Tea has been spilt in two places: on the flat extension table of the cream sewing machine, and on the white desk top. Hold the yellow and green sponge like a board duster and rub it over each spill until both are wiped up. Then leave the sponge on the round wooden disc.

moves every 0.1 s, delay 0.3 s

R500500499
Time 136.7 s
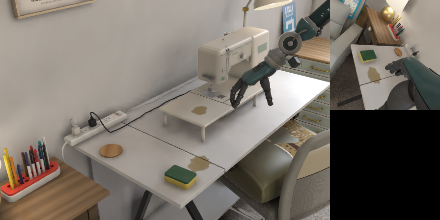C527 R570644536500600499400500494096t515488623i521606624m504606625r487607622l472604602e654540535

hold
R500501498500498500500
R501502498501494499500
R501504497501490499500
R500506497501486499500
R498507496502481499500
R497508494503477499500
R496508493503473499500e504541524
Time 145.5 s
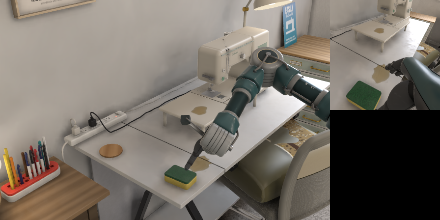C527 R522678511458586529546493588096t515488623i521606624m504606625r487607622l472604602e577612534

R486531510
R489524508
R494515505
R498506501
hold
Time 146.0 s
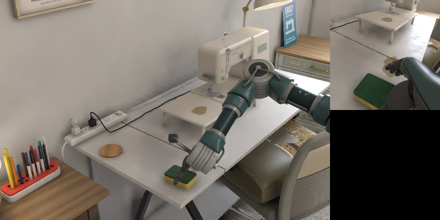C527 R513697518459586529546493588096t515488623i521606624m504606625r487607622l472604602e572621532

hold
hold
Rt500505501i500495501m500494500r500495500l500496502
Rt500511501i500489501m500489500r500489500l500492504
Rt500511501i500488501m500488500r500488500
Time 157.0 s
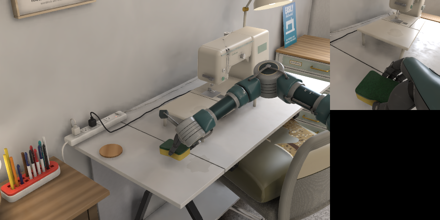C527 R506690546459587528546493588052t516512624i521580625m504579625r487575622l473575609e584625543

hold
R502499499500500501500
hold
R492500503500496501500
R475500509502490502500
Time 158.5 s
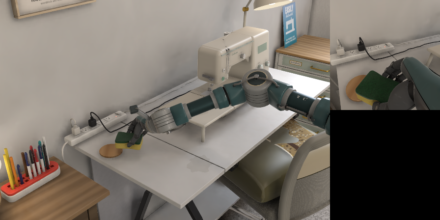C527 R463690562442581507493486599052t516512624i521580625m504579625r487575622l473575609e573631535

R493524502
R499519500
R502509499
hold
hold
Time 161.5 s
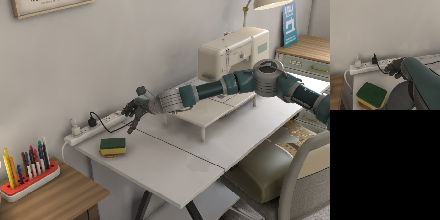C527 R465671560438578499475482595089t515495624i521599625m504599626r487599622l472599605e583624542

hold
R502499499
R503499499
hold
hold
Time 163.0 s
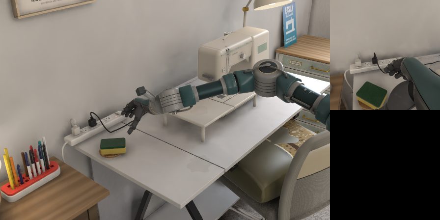C527 R465672560438579499475482595089t515495624i521599625m504599626r487599622l472599605e583624542

hold
hold
hold
hold
hold
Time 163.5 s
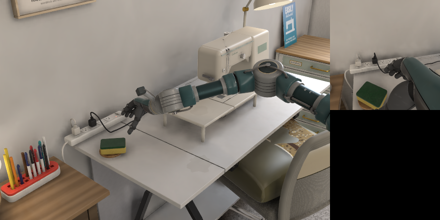C527 R465672560438579499475482595089t515495624i521599625m504599626r487599622l472599605e583624542

hold
hold
hold
hold
hold
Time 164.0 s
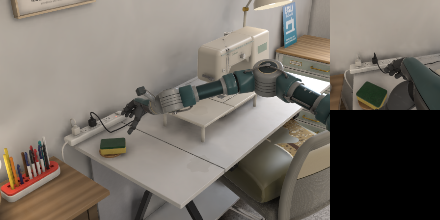C527 R465672560438579499475482595089t515495624i521599625m504599626r487599622l472599605e583624542

done
